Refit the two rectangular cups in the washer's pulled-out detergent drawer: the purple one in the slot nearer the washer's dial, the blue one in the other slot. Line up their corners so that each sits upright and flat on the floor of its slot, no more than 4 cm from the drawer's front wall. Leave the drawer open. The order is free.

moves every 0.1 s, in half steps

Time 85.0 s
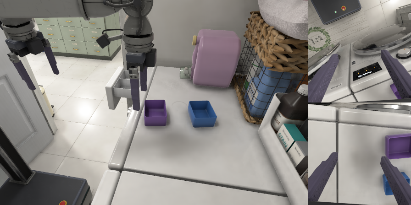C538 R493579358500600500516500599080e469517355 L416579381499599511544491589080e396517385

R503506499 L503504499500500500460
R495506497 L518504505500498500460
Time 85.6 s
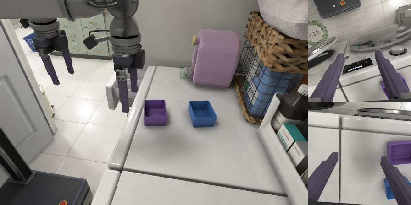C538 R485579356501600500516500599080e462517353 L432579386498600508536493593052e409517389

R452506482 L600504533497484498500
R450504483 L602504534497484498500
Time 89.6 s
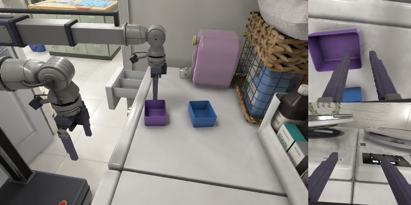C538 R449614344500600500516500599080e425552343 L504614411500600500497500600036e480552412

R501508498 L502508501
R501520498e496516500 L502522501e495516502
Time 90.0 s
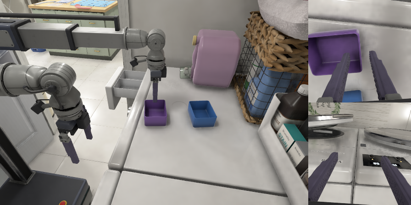C538 R449619344500600500516500599080e424556343 L504619411500600500497500600036e480556412

R502554501e495544502 L503556499e493544501
R502550501e495544502 L503552499e493544501
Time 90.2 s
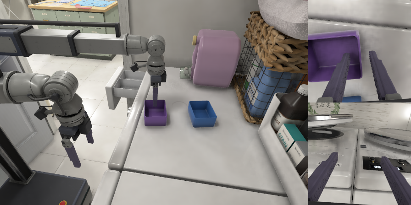C538 R448624344500600500516500599080e424561343 L504624411500600500497500600036e480561412

R503538499e496534500 L503538499e493534501
hold
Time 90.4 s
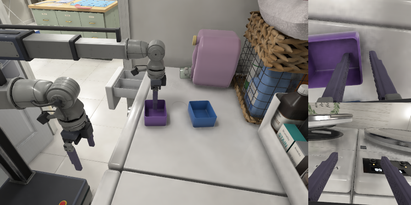C538 R449627344500600500516500599080e424565343 L504627411500600500497500600036e480565412

L501506498
hold
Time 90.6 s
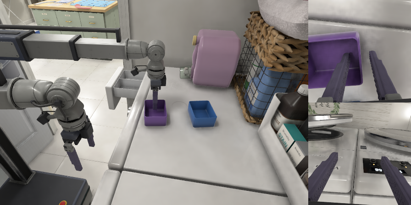C538 R449627344500600500516500599080e425565343 L504627411500600500497500600036e480565412

hold
L503504499500498500464
hold
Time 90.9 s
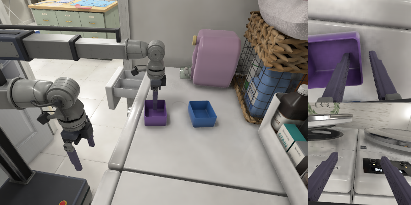C538 R449627344500600500516500599080e425565343 L504627411500600500496500600036e480565412

L502504501500500500500
hold
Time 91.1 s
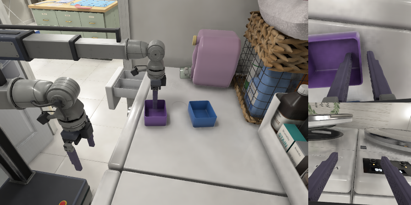C538 R449627344500600500516500599080e425565343 L504627411500600500496500600023e480565412

hold
hold
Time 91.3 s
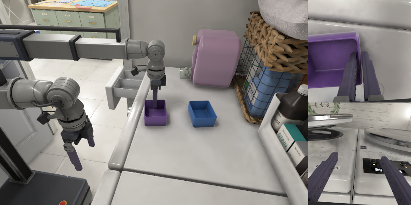C538 R449627344500600500516500599080e425565343 L504627411500600500496500600005e480565412

hold
hold
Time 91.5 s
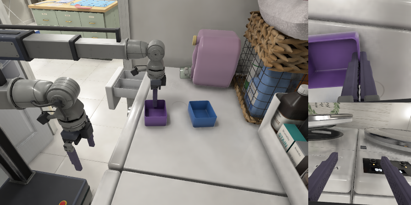C538 R449627344500600500516500599080e425565343 L504627411500600500496500600002e480565412

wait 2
R501502498
R501492498e496488500 L501494498e494488499
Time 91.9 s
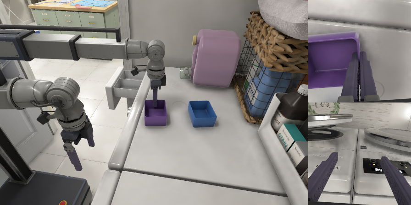C538 R449627344500600500516500599080e424565343 L504627411500600500496500600002e480565412

R502478501e496474500 L501480498e494474499
R502470501e497466501 L503472499e495466502
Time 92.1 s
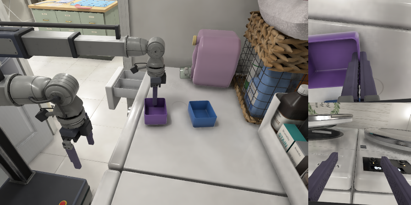C538 R449624344500600500516500599080e424563343 L504623411500600500496500600002e480563412

R503476499e496472500 L503476499e495472502
R503490499
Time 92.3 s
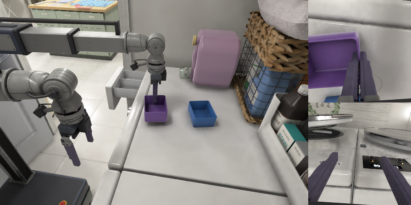C538 R449621344500600500516500599080e424559343 L504621411500600500496500600002e480559412

hold
hold
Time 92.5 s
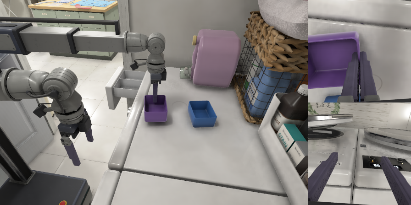C538 R449621344500600500516500599080e425559343 L504621411500600500496500600002e480559412

L491504516500492500500
L478504531500482500500
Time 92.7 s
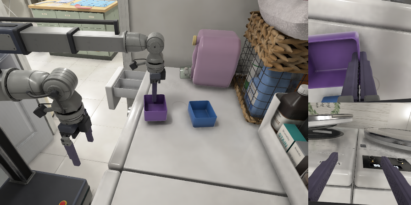C538 R449621344500600500516500599080e425559343 L502621413500600500492500600002e479559413

L466504548500472500500
L461504556500466500500
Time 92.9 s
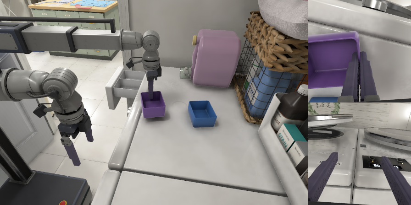C538 R449621344500600500516500599080e424559343 L498621419500600500481500598002e475559418

L460504560500464500500
L459504562500464500500
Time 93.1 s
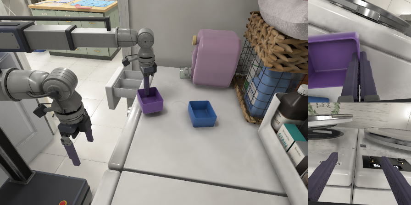C538 R449621344500600500516500599080e424559343 L493621426500600500467500594002e470559423

L460504560502464501500
L460504560502464501500
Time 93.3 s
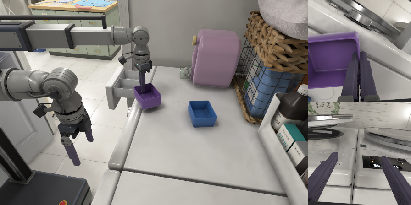C538 R449621344500600500516500599080e425559343 L489621432500600500454500589002e466559429

L460504560500464500500
L458504559500464500500
